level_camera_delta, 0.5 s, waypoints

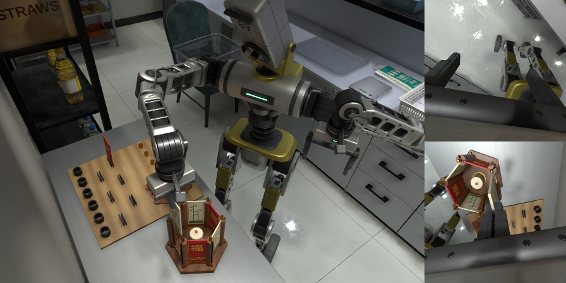R -84 687 485, 0 100 0, -83 0 -56, 2. L 349 656 612, 0 100 0, -88 0 48, 110. Base. Camera 1010, 2 69 72, 100 -3 0

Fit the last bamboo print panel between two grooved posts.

R500538502500500500498 L500500500 B500500500
